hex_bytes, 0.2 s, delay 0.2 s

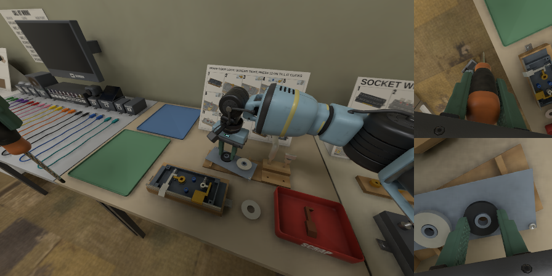R 75 382 355, -1 100 0, -85 0 53, 36. L -313 115 165, 0 100 1, 84 -1 55, 29. Base. Camera 419, 0 65 76, 100 0 0

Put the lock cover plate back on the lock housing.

8007FF7F3800800800FFC800800800800800800FFF800800800
